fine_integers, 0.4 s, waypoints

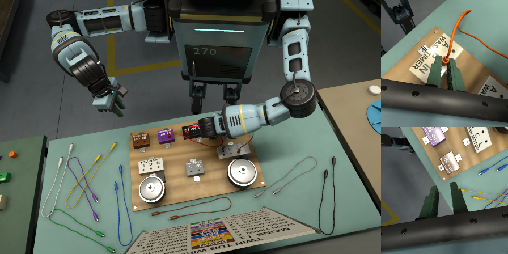R 378 -339 238, 0 15 -99, 100 1 0, 23. L 294 88 52, -51 47 -72, 69 73 -2, 12. Base. Camera 786 4 916, -47 -10 -88, -12 99 -5
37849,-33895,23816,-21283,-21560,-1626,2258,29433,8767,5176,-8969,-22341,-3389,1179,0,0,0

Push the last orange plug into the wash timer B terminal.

37941,-33841,23886,-21281,-21555,-1616,2258,29416,8782,4637,-9044,-22537,-3322,0,19,-1,-2
